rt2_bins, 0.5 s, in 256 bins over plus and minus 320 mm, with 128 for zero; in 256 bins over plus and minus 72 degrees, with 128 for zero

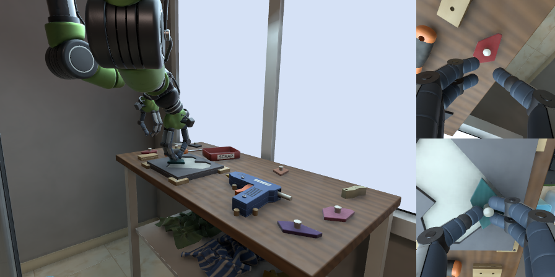R 368 119 55, -2 -1 -100, -99 -13 2, 6, tips 0 -11 145, 12 12 146, -12 12 146. L 407 394 88, 1 -3 -100, -43 90 -3, 17, tips 0 18 145, 12 -16 146, -12 -16 146. Base. Camera -35 -545 261, 62 76 -19, 78 -63 1

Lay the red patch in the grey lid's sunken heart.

0 128 128 128 128 128 129 247 128 128 128 128 128 128 128 128 128 127 128 127 128 128 128 222 128 128 128 128 128 128 128 128 128 128 128 128
